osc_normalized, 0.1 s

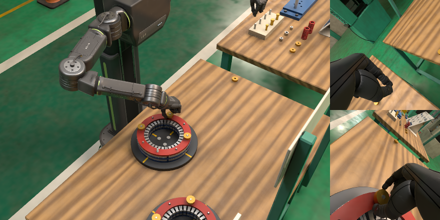R 427 -268 78, -1 1 -100, 23 97 1, 20, tips 13 17 104, 13 62 105, 6 36 62, -9 34 55, -18 33 50. L 453 358 238, 0 0 -100, -95 30 0, 0, tips 12 -33 103, 16 -42 105, 5 -37 57, -8 -34 51, -18 -34 46. Base. Camera 1040 -1088 1172, -42 54 -72, 79 61 -1

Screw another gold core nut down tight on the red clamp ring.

[0.000, 0.000, 0.000, 0.000, 0.000, 0.000, 0.62, 0.000, 0.007, 0.000, 0.000, -0.009, 0.000, 0.000, 0.000, 0.000, 0.000, 0.000, 0.000, 0.000, 0.000, 0.000, 0.000, 0.000, 0.000, 0.000, 0.000, 0.000, 1.00, 0.000, 0.000, 0.000, 0.000, 0.000, 0.000, 0.000, 0.000, 0.000, 0.000, 0.000, 0.000, 0.000, 0.000, 0.000, 0.000, 0.000, 0.000]
